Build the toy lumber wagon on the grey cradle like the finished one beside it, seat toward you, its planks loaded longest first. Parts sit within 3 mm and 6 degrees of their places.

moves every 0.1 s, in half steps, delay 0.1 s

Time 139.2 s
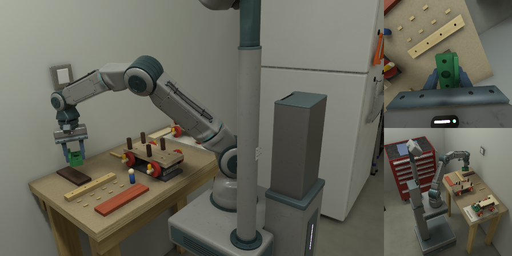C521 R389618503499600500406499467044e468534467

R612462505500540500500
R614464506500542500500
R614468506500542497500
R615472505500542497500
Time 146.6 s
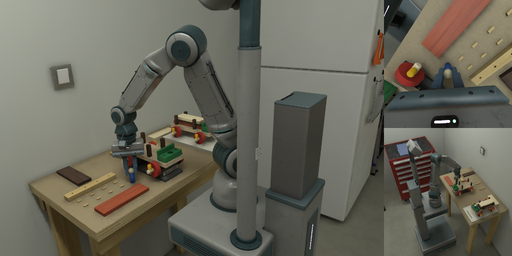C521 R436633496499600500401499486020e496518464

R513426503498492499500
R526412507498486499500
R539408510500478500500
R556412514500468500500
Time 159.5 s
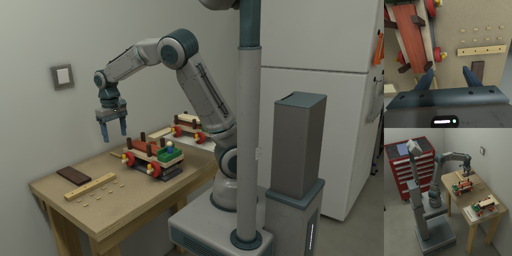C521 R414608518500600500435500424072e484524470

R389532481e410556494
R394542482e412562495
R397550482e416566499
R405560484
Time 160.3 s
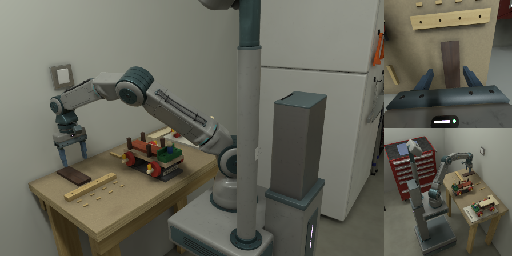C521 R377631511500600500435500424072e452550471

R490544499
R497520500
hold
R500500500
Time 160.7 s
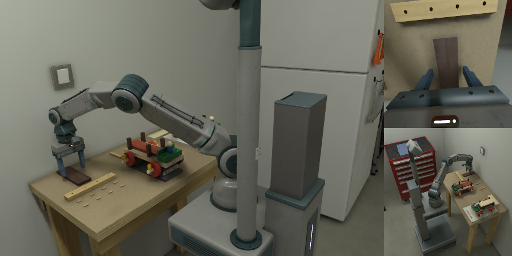C521 R375637511500600500435500424072e450553472

hold
hold
hold
R500506500
R503514500
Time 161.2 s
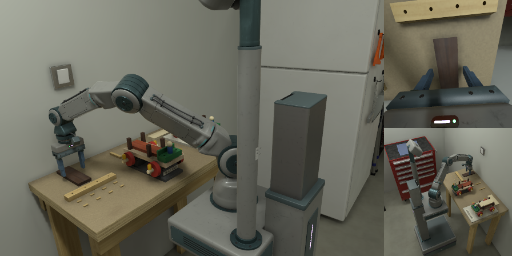C521 R375637511500600500435500424072e450553472

R503522500
R500524500
R500522500
R500516500
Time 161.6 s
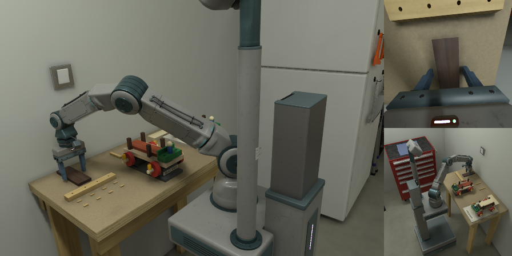C521 R375642511500600500435500424072e449555472

R500508500
hold
hold
hold
R500500500500500500460
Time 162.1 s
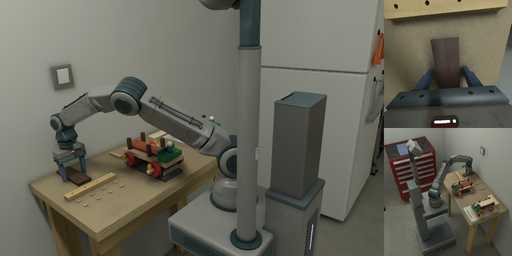C521 R375643511500600500435500424072e449555472

R500500500500500500460
R502500501500500500460
R503500500500500500490
R503492500500500500490
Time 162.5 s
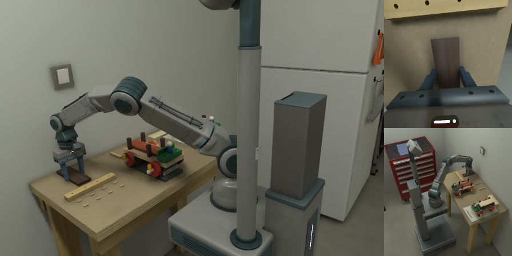C521 R375643511499600500435500424055e449555472

R500480500500500500490
R506460502
R522436506
R540420509e540448490
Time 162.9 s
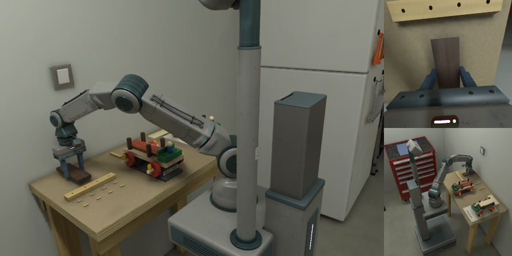C521 R377636512499600500435500424055e452551472

R559416511e553438488
R575424515e562432490
R586432517
R592440519
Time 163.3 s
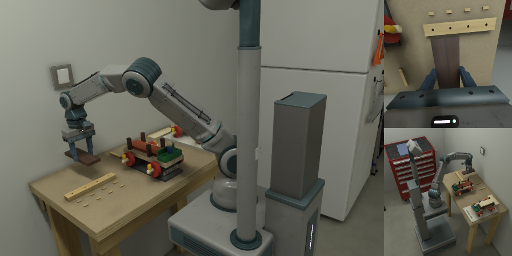C521 R391620514499600500435499424055e464537470

R596448520
R599454523
R602460520
R602466520
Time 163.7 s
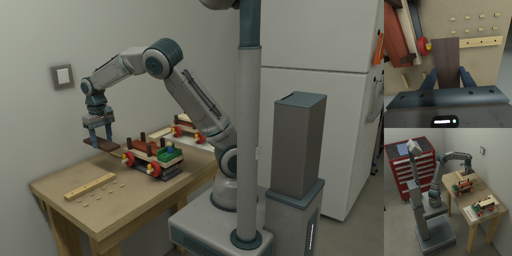C521 R412610518499600500435499424055e481525470

R604470521
R605476522
R608482522
R604492521
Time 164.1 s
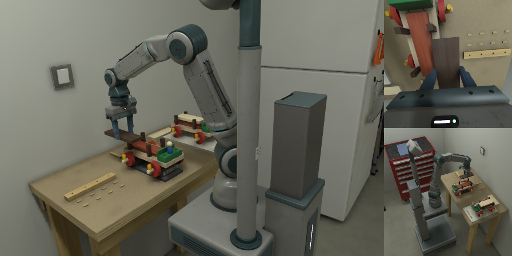C521 R433606522499600500435499424055e500517472

R596504520
R575514515
R544520507
R519518503
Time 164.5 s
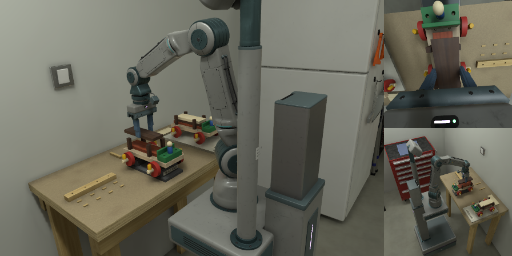C521 R449608525499600500435500424055e511514473

hold
R502502501
hold
hold
R500506500
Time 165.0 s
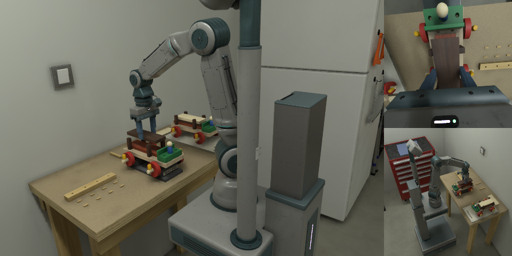C521 R450609525500600500435500424055e511514473

R500512500
R500520500
R499526502
R500530500
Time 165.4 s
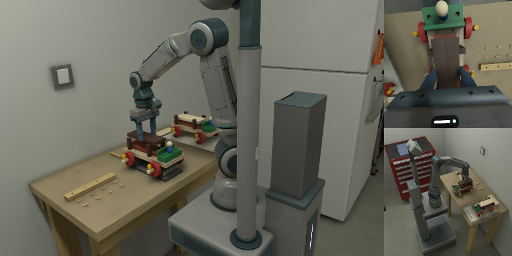C521 R450612525500600500435500424055e509515474

R500528500
R500526500
R500522500
R500516500
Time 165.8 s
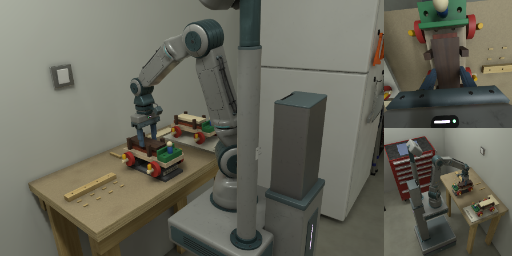C521 R450618525500600500435500424055e505516474

R500510500
hold
hold
hold
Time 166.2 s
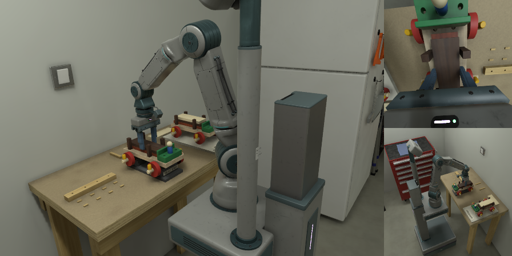C521 R449620525499600500435500424055e505516474

R500502500500500500513
hold
hold
hold
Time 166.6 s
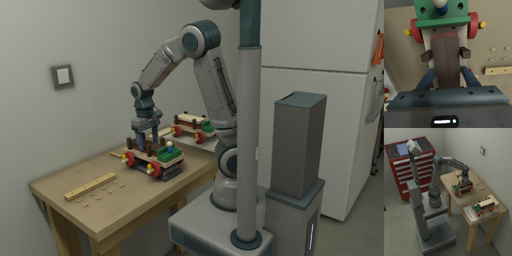C521 R449620525499600500435500424068e504516474

R502492501
R500478503
R501464514500508500500
R500454537500520500500
R500454567500532500500e478506504
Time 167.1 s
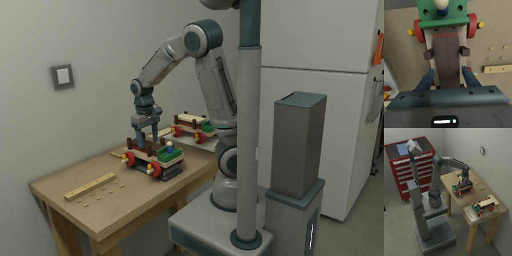C521 R450615527500600500432500426068e506515474

R502462592500544500500e451514511
R502474608500552500500
R502486616500556500500
R504498617500558500500
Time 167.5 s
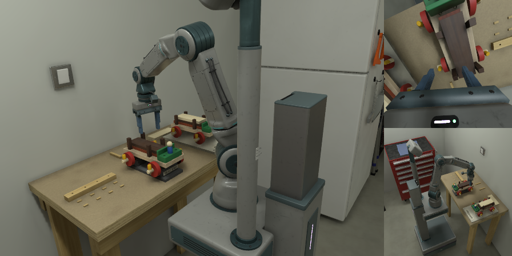C521 R450608546499600500413500451068e494520479

R502504616500558500500
R502510616502556501500
R504516615502556501500
R505522613500556500500
